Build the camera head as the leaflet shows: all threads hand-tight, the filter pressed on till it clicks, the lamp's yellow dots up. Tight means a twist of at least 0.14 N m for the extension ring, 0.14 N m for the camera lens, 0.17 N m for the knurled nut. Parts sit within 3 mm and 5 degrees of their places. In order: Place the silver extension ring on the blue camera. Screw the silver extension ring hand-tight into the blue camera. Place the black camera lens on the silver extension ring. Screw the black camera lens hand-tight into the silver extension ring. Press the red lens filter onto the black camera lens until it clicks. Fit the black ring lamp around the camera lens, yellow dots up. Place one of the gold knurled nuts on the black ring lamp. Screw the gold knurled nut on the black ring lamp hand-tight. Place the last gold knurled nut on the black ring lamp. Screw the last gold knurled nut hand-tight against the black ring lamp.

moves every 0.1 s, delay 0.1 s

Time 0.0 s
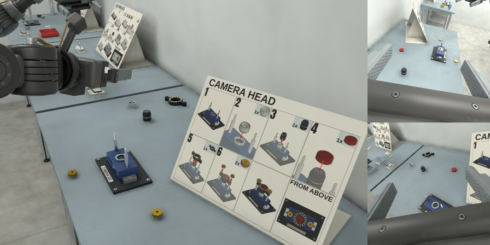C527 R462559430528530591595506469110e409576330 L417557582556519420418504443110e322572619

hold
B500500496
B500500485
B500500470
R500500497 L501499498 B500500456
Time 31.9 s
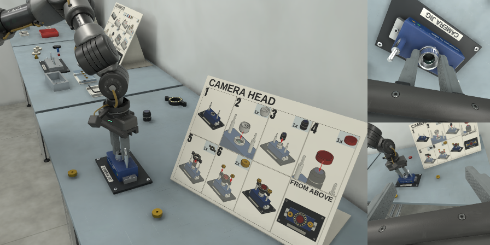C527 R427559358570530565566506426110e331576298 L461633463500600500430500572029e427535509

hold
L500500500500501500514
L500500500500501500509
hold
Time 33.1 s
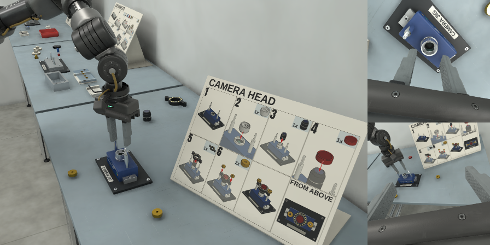C527 R427559357570530565566506426110e331576298 L461619463501600500411501547038e425529512

L505489555494453486500
L507501563493452484500
L506508564491453484500
L505510563489454484500e487512561
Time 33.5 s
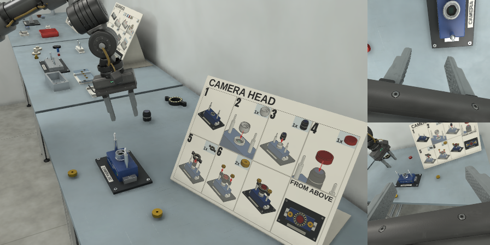C527 R427559358570530565567506426110e331576298 L463612485521598498404521480054e422526538

L504512564486455483500e483515560
L504513564483456482500e480520559
L504515565481458482500e477526558
L505516563479460482500e474530555
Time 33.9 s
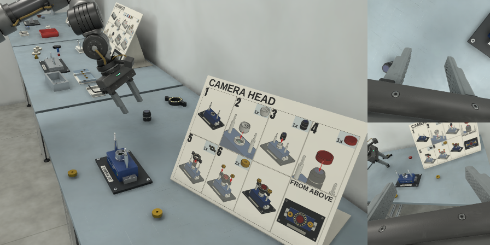C527 R427559357570530565567506426110e331576298 L465617512546589501445529421054e415533564

L504516558480463483500
L503517552482467484500
L502520539487476488500
L501521524492486492500
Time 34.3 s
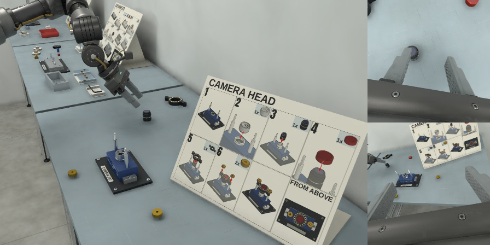C527 R427559358570530565567506426110e331576298 L467624537565576507501508400054e404546585

L501514511496493496500
hold
hold
hold
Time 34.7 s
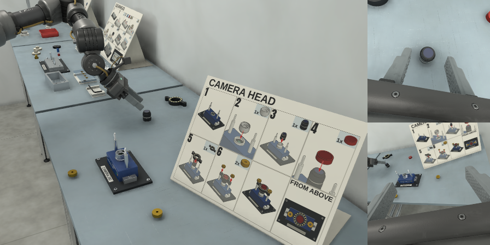C527 R427559358570530565566506426110e331576298 L467630543569572511515500401054e401552590

hold
hold
L508507502
L515515503
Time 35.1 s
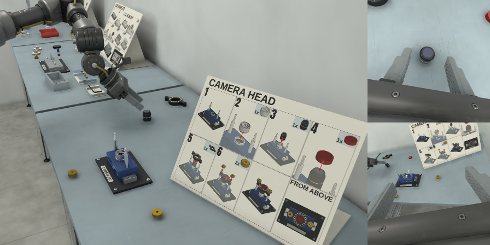C527 R427559358570530565566506426110e331576298 L467630543569572510515500401054e401552590

L514519503
L509518502e503508498
L504516501
L502513500500500500460
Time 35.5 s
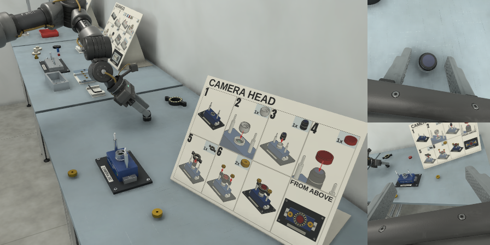C527 R427559358570530565566506426110e331576298 L473638544569572511515500401054e403556589

L501509500500500500460e499509501
L500504500500500500460
L499502501500500500460
L500501500499500500470
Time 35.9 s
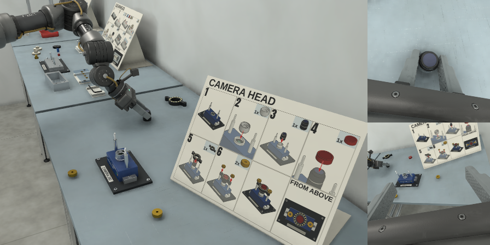C527 R427559358570530565566506426110e331576298 L473641544568572511515500401029e404559589

hold
L500501500500500500500
hold
hold
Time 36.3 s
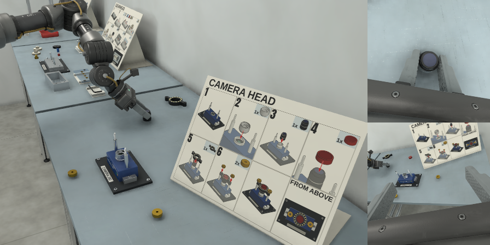C527 R427559358570530565566506426110e331576298 L473641544569572510515500401029e403560589

L501487495500501500500
L502475487500503500500
L505472468500508501500
L508477450500512501500
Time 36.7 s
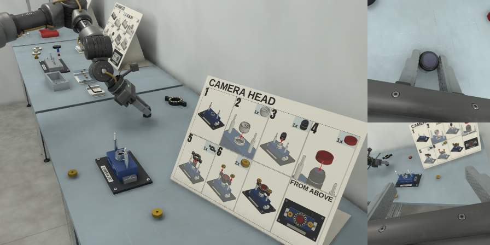C527 R427559358570530565566506426110e331576298 L473635540569572508512500401029e404557588

L510481441500514501500e525485469
L510484440500515501500e523485468
L506485439500516501500e521487468
L500486438500516501500e519490469
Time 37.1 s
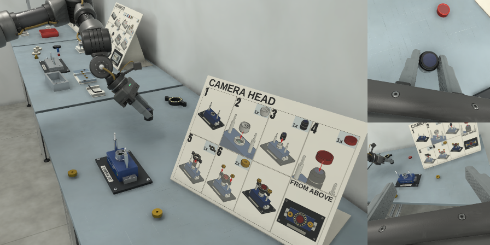C527 R427559357570530565566506426110e331576298 L478627515568573494490500400029e413551576

L493488439500516500500e517491469
L488490439499516500500e515493470
L483490440499516499500e514495470
L479492441499515499500e513494470
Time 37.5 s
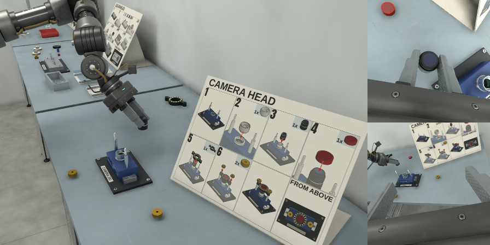C527 R427559358570530565566506426110e331576298 L474622489564573478467500405029e420547563

L476494445499515499500e511495471
L476497449499514499500
L482503461499511499500
L489508474499507500500
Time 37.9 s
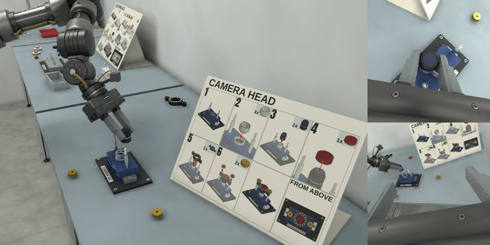C527 R427559357570530565566506426110e331576298 L464620466559572464449500414029e426545550

L494507488
L498502497500501500500
hold
hold
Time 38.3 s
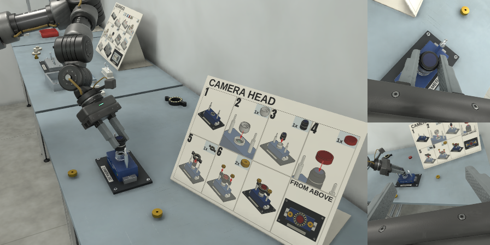C527 R427559358570530565566506426110e331576298 L462623461558572461445500417029e427547546

L500501501
L501503502
L501505501
L500506500500500499500
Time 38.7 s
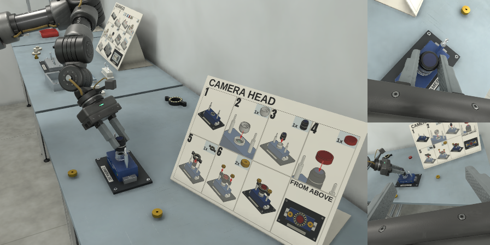C527 R427559358570530565566506426110e331576298 L463623462558572462445500417029e427548546

L499505500
L500503500
hold
hold
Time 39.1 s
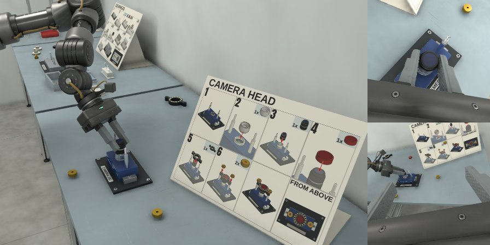C527 R427559358570530565566506426110e331576298 L462625462558572462445500417029e428549546

hold
L501501500500500500515
L501501500500500500509
hold
L500501500
L499500500501500502500
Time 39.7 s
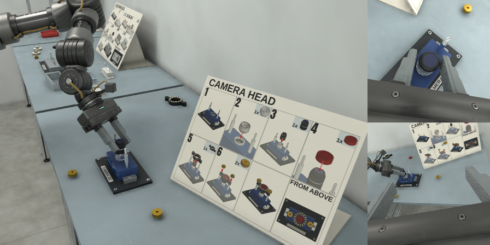C527 R427559358570530565566506426110e331576298 L463625462558572462445500417038e428550546

L499501500506500509500
L499501501512500518500
L499502502517500526500e501472462
L498503502521500531500
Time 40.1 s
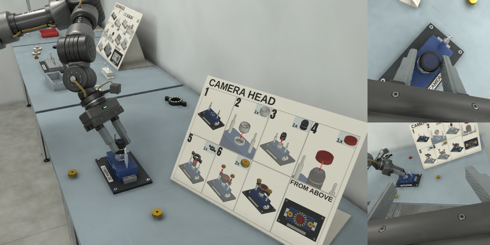C527 R427559358570530565566506426110e331576298 L462626462548582468445500417038e428545541

L497502503522500533500
L495502502519496530500
L496500501510476520500e500502455
L498500500503455508500e500503480
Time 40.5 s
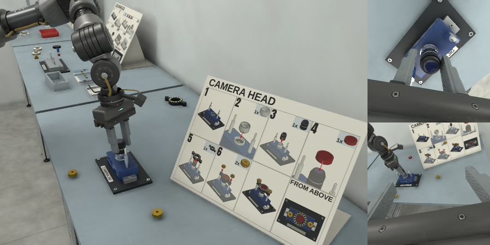C527 R427559357570530565566506425110e331576298 L461627463506600496446500416038e429539518

L499500501501445501500e500501495
L500500502500443500500e500500500
L500500501500443500500e500499500
L500501500500442500500e500500499
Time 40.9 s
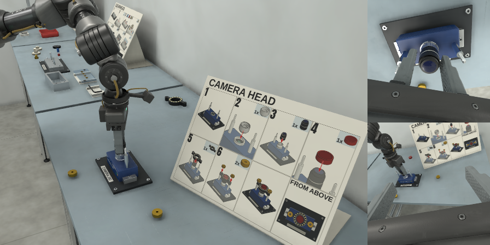C527 R427559358570530565566506426110e331576298 L461627463500600500516500401038e429539513

L500500499500443500500e500500499
L500500500500443500500e500500499
L500499501500443500500e501502499
L500500501500443500500e500500499
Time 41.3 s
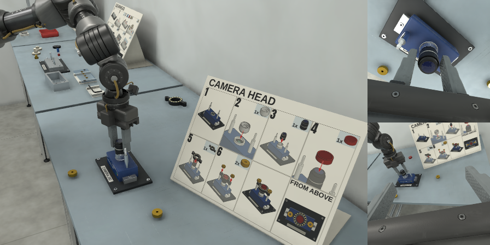C527 R427559357570530565566506426110e331576298 L461627463500600500585500447038e429539513

L500500500500443500500e500500499
L500500500500443500500e500499499
L500500500500443500500e500500499
L499500500500443500500e500500500
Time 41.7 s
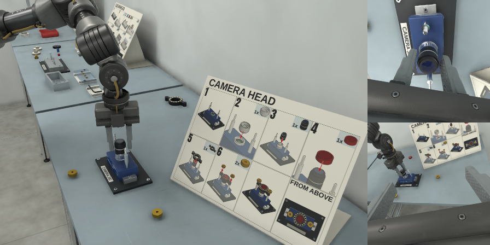C527 R427559357570530565566506426110e331576298 L461627463500600500596500528038e429539513

L499500500500442500500e499498500
L500500500500446500500
L500500500500467500500
L500500501500488500500
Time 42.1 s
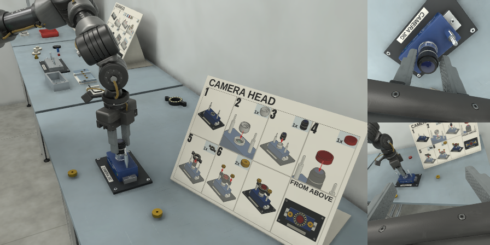C527 R427559358570530565566506426110e331576298 L461627463500600500544500590038e429540512

hold
hold
L500499500500502500462
L500499500499508500500
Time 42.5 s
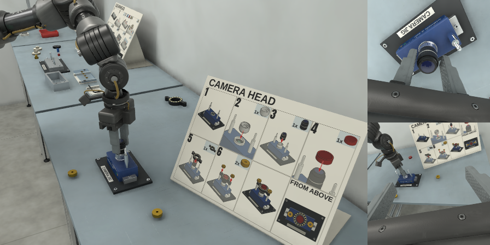C527 R427559358570530565566506426110e331576298 L461627463500600500535500594038e429541513

L500500500499528500500e498492498
L500500501500548500500
L500500501500558500500
L500500501500560500500e495486493
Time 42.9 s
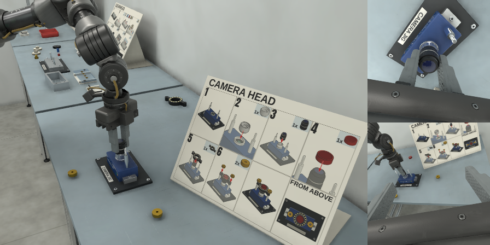C527 R427559357570530565566506426110e331576298 L461627463500600500567500574029e428538512

L500500501501560500500
L500500501500560500500
L500500501500560500500e497494497
L500500501501559500500e499499499
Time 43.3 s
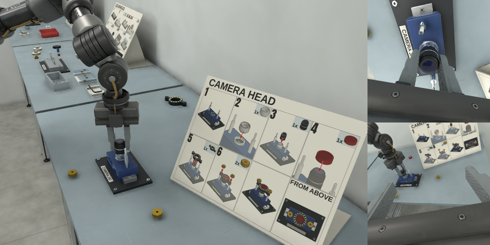C527 R427559357570530565566506426110e331576298 L461627463500600500600500495029e426532510

L500500501500560500500e500500499
L500500501500560500500e499498499
L501500501500560499500e500499499
L501500501500560500500e501502501
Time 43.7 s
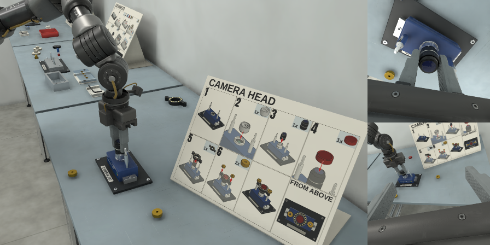C527 R427559358570530565566506426110e331576298 L461627463500600500560500420029e426532509

L501500501500560500500
L501500501500560499500e499498500
L501500501500559499500e501502502
L501500501500559500500e501502502
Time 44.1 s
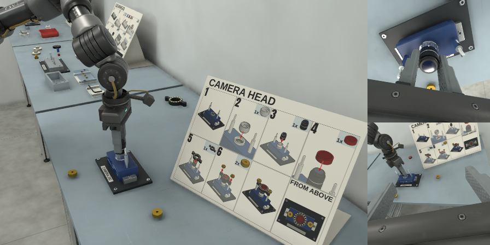C527 R427559357570530565566506426110e331576298 L461627463500600500476500403029e426531509

L501500501500560500500e500500500
L501500501500559499500e500500501
L501500501500560500500e500500501
L501500500500560500500e500500500
